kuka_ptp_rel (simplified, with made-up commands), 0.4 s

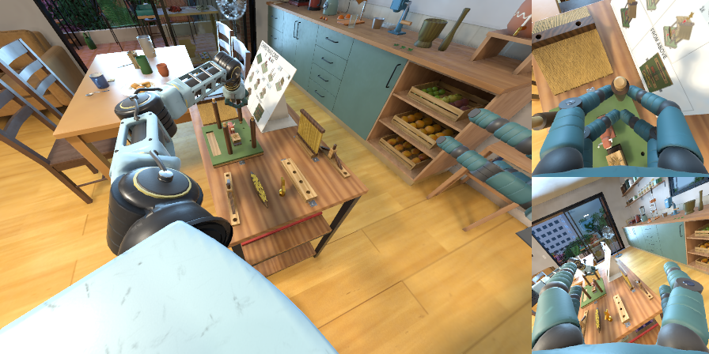R joints 39 25 -23 139 50 -63 128, 439 5 386, 58 81 -7, 73 -56 -38, 112, tips 19 -66 131, 19 66 131, -19 66 131, -19 -66 131. L joints 57 81 -52 66 -118 64 -53, 503 714 141, 37 44 -82, 76 -65 -1, 14, tips 18 15 131, 19 -15 131, -19 -7 127, -19 6 127. Torso joints 645. Base. Head 49 50. Camera 103 60 540, 42 49 -77, 76 -65 0

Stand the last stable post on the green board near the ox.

L: PTP_REL {A1 -1.07, A2 0.04, A3 -0.44, A4 0.08, A5 0.19, A6 -1.28, A7 0.67}
L: GRIP(0.0)
